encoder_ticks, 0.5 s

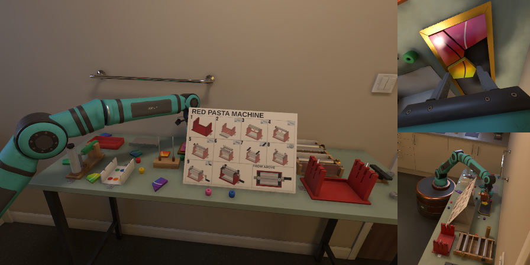R joints 68 38 54 -11 78 53, 394 -937 874, -12 -21 -97, 87 -50 0, 59. Base. Camera -455 -662 1343, 87 -28 -41, -29 -96 3
2821,2484,2667,1921,2936,2655,59,0,0,2048

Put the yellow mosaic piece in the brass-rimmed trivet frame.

2822,2480,2684,1920,2924,2657,56,0,0,2048
